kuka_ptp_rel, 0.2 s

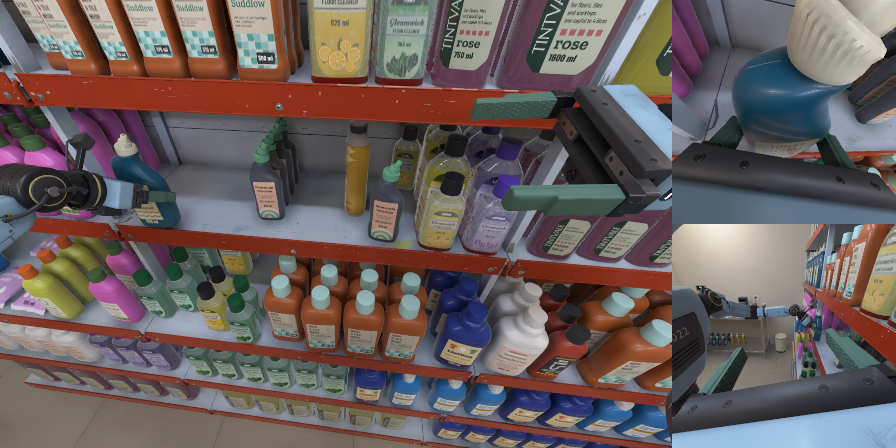R joints 38 27 -3 120 -67 79 -39, 362 -108 336, -4 100 -7, 97 6 24, 110. L joints 24 63 -18 91 -112 44 -3, 573 476 93, 80 -15 -58, -18 -98 0, 85. Torso joints 502. Camera 105 11 451, 75 9 -65, 12 -99 0

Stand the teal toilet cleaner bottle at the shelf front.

L: PTP_REL {A1 3.90, A2 -2.18, A3 -1.09, A4 -7.12, A5 2.29, A6 0.44, A7 -5.62}
L: GRIP(74.6)
